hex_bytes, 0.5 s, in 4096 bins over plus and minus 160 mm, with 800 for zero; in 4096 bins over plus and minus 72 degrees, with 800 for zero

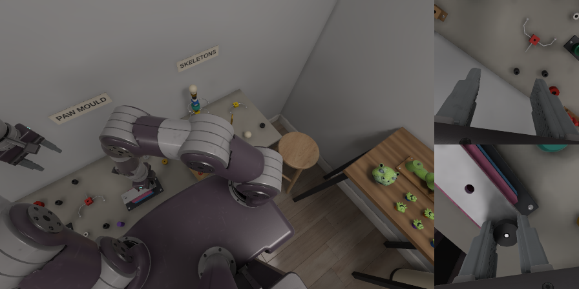R -288 812 216, 0 100 0, -7 0 100, 26. L -528 551 225, 0 100 1, -49 1 -87, 58. Base. Camera 888, 0 90 44, 100 0 0

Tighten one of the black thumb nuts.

80080B7FF8028007EE907800800800800800800617800800800
